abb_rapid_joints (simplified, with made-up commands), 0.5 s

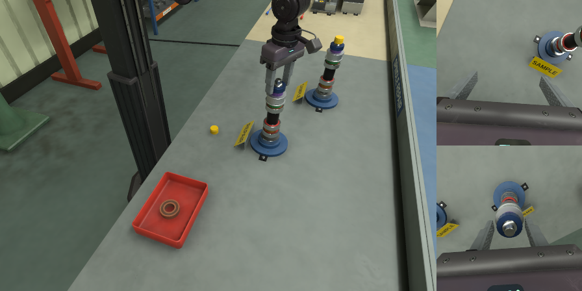R joints 101 9 -128 91 -54 10 14, 465 -39 1043, 0 0 -100, -38 -92 0, 54. L joints -17 -1 9 122 50 -83 -30, 380 365 1021, 30 17 -94, 50 -87 0, 110. Torso joints 945. Base. Camera 648 -691 1477, -35 61 -71, 88 48 -1
T_ROB_R: MoveAbsJ [100.7,9.3,-127.7,91.0,-54.0,10.0,13.7], v10, fine, tool0;
T_ROB_R: g_MoveTo 54.1;
T_ROB_L: MoveAbsJ [-17.5,-1.1,9.0,121.8,50.3,-82.8,-29.6], v10, fine, tool0;
T_ROB_L: g_MoveTo 110.0;
Set_torso [944.9];
Set_base [0.0,0.0,0.0];

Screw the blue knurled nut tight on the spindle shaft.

T_ROB_R: MoveAbsJ [101.9,8.7,-129.3,91.2,-52.4,10.9,-47.4], v20, fine, tool0;
T_ROB_L: MoveAbsJ [-17.5,-0.9,8.9,121.8,50.4,-82.9,-29.6], v10, fine, tool0;
